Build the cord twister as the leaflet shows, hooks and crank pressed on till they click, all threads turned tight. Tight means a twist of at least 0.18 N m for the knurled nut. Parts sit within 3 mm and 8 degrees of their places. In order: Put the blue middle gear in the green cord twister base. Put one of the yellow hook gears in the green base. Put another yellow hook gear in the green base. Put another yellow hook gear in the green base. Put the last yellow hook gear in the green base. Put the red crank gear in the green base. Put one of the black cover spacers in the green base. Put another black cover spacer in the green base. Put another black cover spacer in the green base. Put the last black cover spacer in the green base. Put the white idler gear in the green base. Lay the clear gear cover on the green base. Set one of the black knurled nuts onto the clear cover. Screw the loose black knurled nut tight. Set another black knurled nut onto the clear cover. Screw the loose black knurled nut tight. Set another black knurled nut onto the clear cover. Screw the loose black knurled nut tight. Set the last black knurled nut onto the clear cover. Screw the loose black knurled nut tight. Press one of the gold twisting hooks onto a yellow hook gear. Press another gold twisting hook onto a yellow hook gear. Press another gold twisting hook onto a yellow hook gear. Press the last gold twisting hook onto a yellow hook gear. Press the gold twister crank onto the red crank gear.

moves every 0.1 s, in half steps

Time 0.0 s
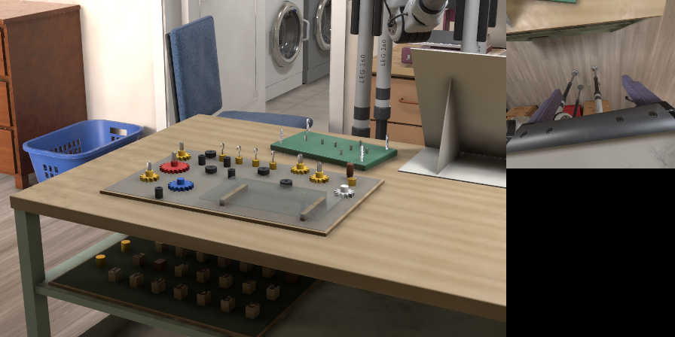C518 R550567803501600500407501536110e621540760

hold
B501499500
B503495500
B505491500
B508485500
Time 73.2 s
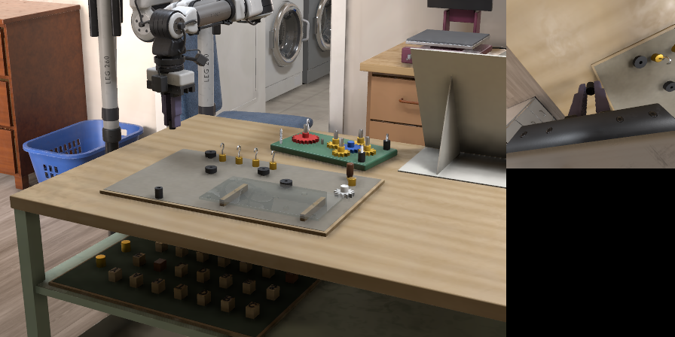C518 R453627721500600500576500436015e500567798

B526466520
B528463521
B529460522
B530458524
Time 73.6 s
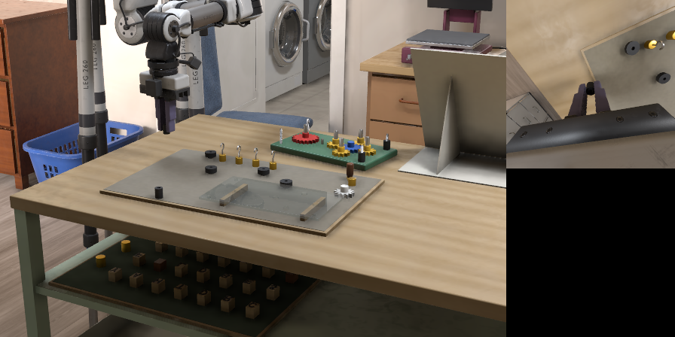C518 R451627712500600500580500439015e493567790

B532456525
B534455526
B535454526
B535453527
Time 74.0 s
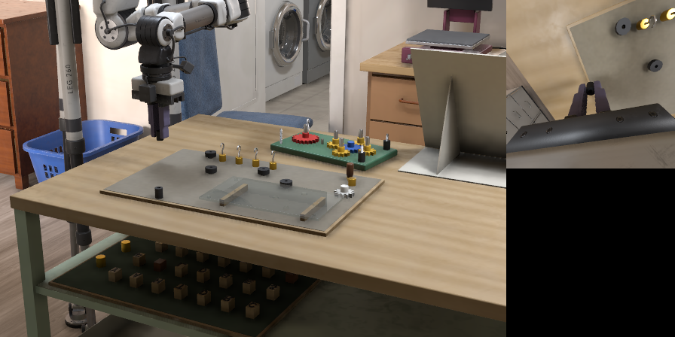C518 R448628698500600500584500446015e485567780

B535452527
B535452527
B535452527
B535453527
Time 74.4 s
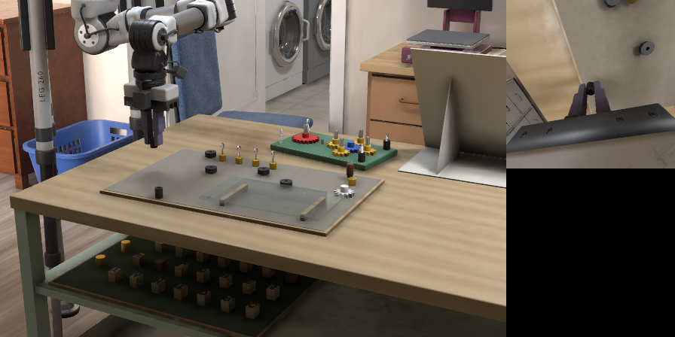C518 R446628684500600500588500452015e477567769

B535453527
B534454526
B533455525
B532458524
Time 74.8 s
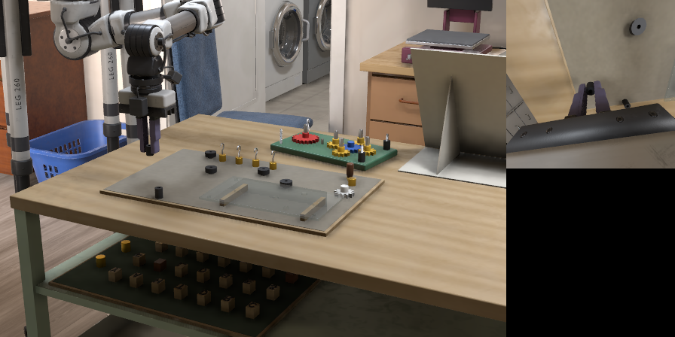C518 R446628671500600500591500459015e470567758

B530460523
B528462522
B526464520
B524466519
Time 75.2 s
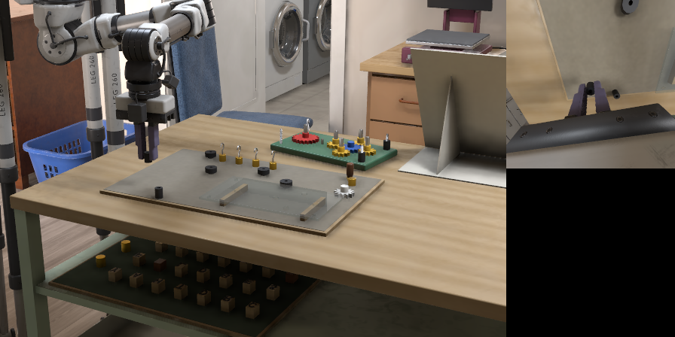C518 R446627660500600500594500465015e465567748

B522469517
B520473516
B518476513
B515480511
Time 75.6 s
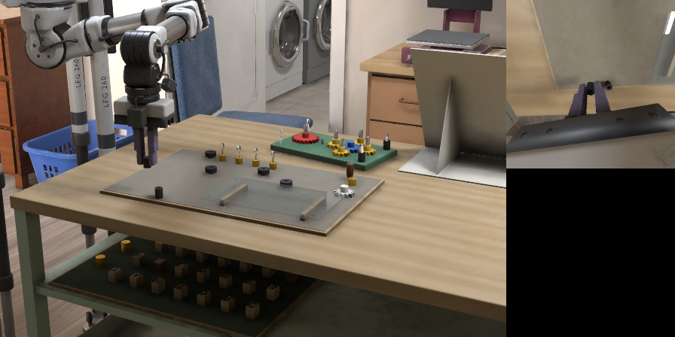C518 R447628652500600500595500469015e462567741

B512483509
B509487507
B506491505
B503495503
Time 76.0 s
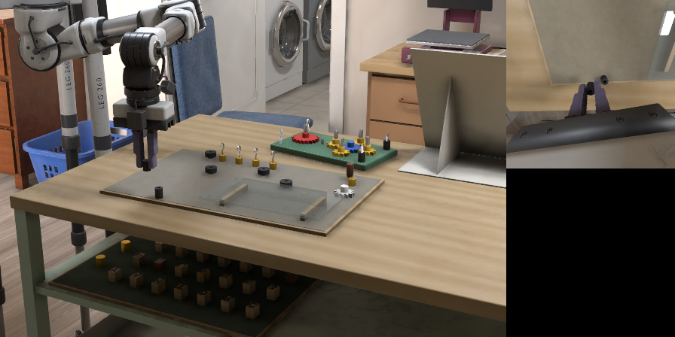C518 R447628648501600500596500471015e460567737

hold
hold
hold
hold
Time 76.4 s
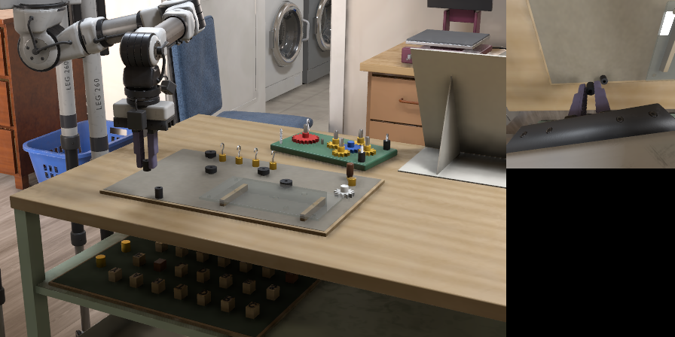C518 R447628648500600500596500471015e460567737

R509494509500498500500
R521486521500496500500
R545484545
R565490570
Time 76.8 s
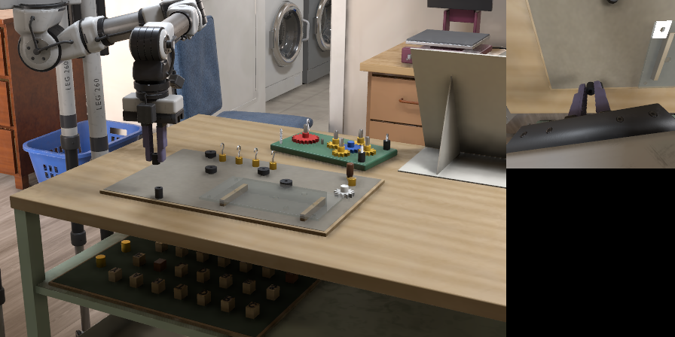C518 R453625654501600500596499473015e461566741

R585496592499498502500
R594498606
R598500612502498501500
R598500612503498499500
